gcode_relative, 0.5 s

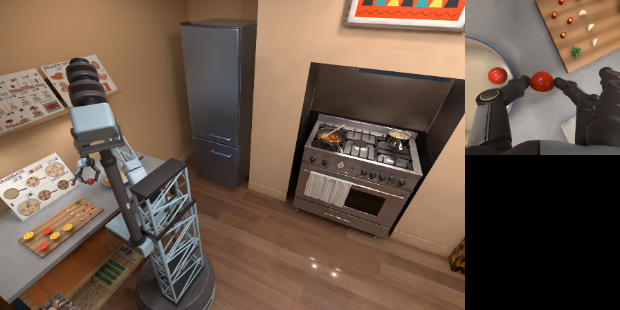R 729 -17 109, -37 32 -87, 44 89 14, 44, tips 0 -36 176, 30 110 167, 0 32 178, -30 111 168. Base. Camera -881 619 1288, 41 -71 -57, -87 -50 0

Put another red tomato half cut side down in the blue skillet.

G91 G1 X13.3 Y-123.6 Z-3.0 A1.3 B-1.2 C7.3 S29.7
